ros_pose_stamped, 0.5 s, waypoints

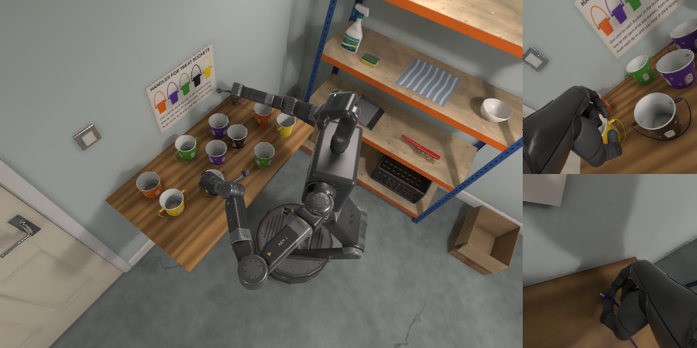R 593 -515 811, 5 1 -100, 29 -96 0, 0, tips 18 36 106, 19 55 108, 7 45 64, -10 43 56, -22 42 51. L 468 172 1008, 24 -11 -97, -87 41 -26, 11, tips 18 -29 106, 18 -65 108, 7 -43 74, -10 -40 66, -21 -39 60. Base. Camera 156 732 2143, 9 -51 -85, -96 -27 7
right_pose: {position: {x: 0.5930, y: -0.5147, z: 0.8107}, orientation: {x: -0.989, y: -0.148, z: -0.026, w: 0.003}}
right_gripper: {position: 0.0000}
right_thumb: {thumb_x: 0.0182, thumb_y: 0.0356, thumb_z: 0.1063}
right_index: {index_x: 0.0187, index_y: 0.0547, index_z: 0.1080}
right_middle: {middle_x: 0.0068, middle_y: 0.0447, middle_z: 0.0636}
right_ring: {ring_x: -0.0101, ring_y: 0.0430, ring_z: 0.0563}
right_little: {little_x: -0.0221, little_y: 0.0417, little_z: 0.0513}
left_pose: {position: {x: 0.4678, y: 0.1717, z: 1.0077}, orientation: {x: -0.531, y: 0.837, z: -0.111, w: 0.071}}
left_gripper: {position: 0.0108}
left_thumb: {thumb_x: 0.0177, thumb_y: -0.0285, thumb_z: 0.1065}
left_index: {index_x: 0.0175, index_y: -0.0653, index_z: 0.1076}
left_middle: {middle_x: 0.0066, middle_y: -0.0432, middle_z: 0.0741}
left_ring: {ring_x: -0.0095, ring_y: -0.0398, ring_z: 0.0660}
left_little: {little_x: -0.0214, little_y: -0.0392, little_z: 0.0597}
base: {forward: 0.0000, left: 0.0000, turn_left: 0.000}

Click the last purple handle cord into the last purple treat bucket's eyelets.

right_pose: {position: {x: 0.5880, y: -0.5128, z: 0.8496}, orientation: {x: -0.986, y: -0.164, z: -0.027, w: 0.000}}
right_thumb: {thumb_x: 0.0198, thumb_y: 0.0490, thumb_z: 0.0991}
right_index: {index_x: 0.0217, index_y: 0.0416, index_z: 0.0990}
right_middle: {middle_x: 0.0068, middle_y: 0.0447, middle_z: 0.0638}
right_ring: {ring_x: -0.0102, ring_y: 0.0433, ring_z: 0.0558}
right_little: {little_x: -0.0215, little_y: 0.0416, little_z: 0.0521}
left_pose: {position: {x: 0.4678, y: 0.1718, z: 1.0078}, orientation: {x: -0.532, y: 0.837, z: -0.111, w: 0.071}}
left_gripper: {position: 0.0110}
left_thumb: {thumb_x: 0.0177, thumb_y: -0.0286, thumb_z: 0.1064}
left_index: {index_x: 0.0175, index_y: -0.0652, index_z: 0.1076}
left_middle: {middle_x: 0.0066, middle_y: -0.0433, middle_z: 0.0743}
left_ring: {ring_x: -0.0096, ring_y: -0.0402, ring_z: 0.0654}
left_little: {little_x: -0.0213, little_y: -0.0393, little_z: 0.0597}
base: {forward: -0.0002, left: -0.0001, turn_left: 0.000}
